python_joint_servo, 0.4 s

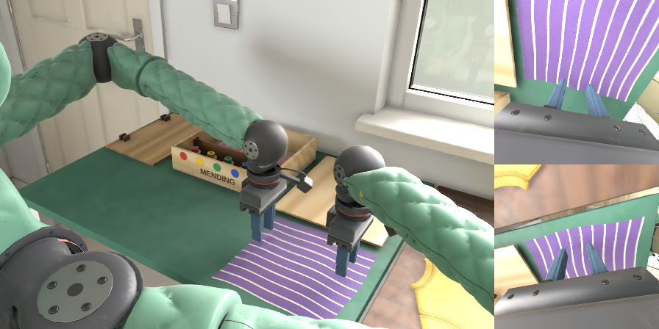R joints 101 75 -102 131 -89 88 -34, 559 -373 48, 0 0 -100, -100 1 0, 37. L joints 98 12 -97 113 94 -82 10, 562 -182 48, 0 0 -100, -100 0 0, 37. Torso joints 488. Base. Camera -142 -595 671, 73 47 -50, 54 -84 0
right.servo_j([1.764, 1.311, -1.773, 2.295, -1.556, 1.528, -0.587])
right.gripper.move(0.037)
left.servo_j([1.704, 0.215, -1.692, 1.972, 1.643, -1.431, 0.176])
left.gripper.move(0.037)
torso.move(0.488)
base.move(0.000, 0.000, 0.000)

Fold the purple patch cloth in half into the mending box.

right.servo_j([1.721, 1.325, -1.789, 2.316, -1.604, 1.496, -0.577])
left.servo_j([1.674, 0.209, -1.716, 1.989, 1.602, -1.412, 0.203])
